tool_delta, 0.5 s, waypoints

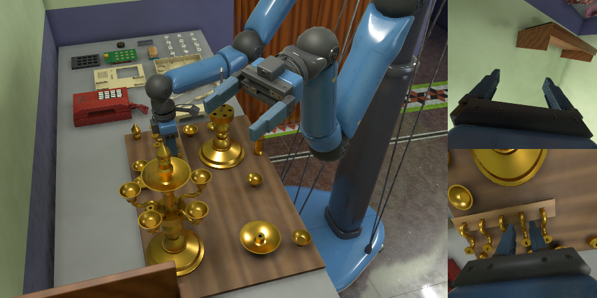R -158 880 1001, 8 100 2, 26 0 -96, 30. L 16 416 548, -69 17 -70, 71 0 -70, 90. Base. Camera 955, 0 66 75, 100 0 0

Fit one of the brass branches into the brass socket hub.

R498500523500500499470 L500500500 B500500500
